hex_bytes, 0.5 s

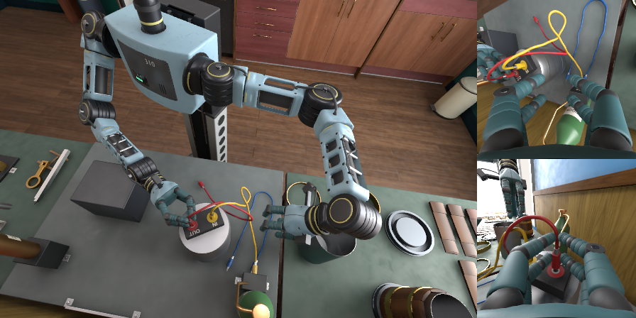R -114 589 174, 73 -3 -68, -69 -5 -73, 2, tips 18 -8 131, 19 10 132, -19 12 131, -19 -13 131. L 114 558 151, -48 86 16, 85 50 -18, 34, tips 18 25 131, 19 -25 131, -19 -25 131, -19 25 131. Base. Camera 846, 4 85 53, 100 -4 0

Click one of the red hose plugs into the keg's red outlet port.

7467F47F9800800800FFF800800800800800800800800800800800800800800800800800800B16800800800800800800800800800800800800800800800
